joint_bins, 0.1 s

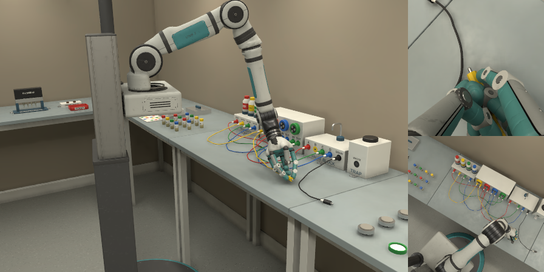R joints 8 58 108 92 -38 159, 529 -225 28, 7 -64 -76, -9 76 -64, 17, tips 0 29 94, 13 -4 149, -2 -7 133, 7 -12 113, -14 -4 150. Torso joints 767. Base. Camera -125 -1477 578, 25 93 -27, 96 -27 -3

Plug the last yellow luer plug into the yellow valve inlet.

130 128 129 111 132 130 29 128 128 128 128 128 128 128 128 128 128 128 128 128 128 128 128 128 128 128
